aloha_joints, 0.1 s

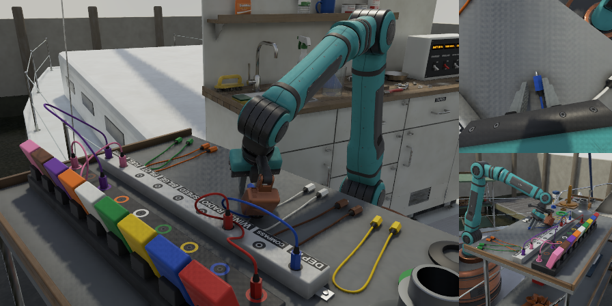R joints 12 9 101 -21 90 -45, 631 -201 18, -38 -28 -88, -60 80 0, 29. Camera 1389 131 436, -83 -42 -37, -46 89 0
[0.207, 0.152, 1.763, -0.363, 1.565, -0.781, 0.26]

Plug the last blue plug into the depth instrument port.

[0.207, 0.152, 1.763, -0.363, 1.565, -0.782, 0.00]
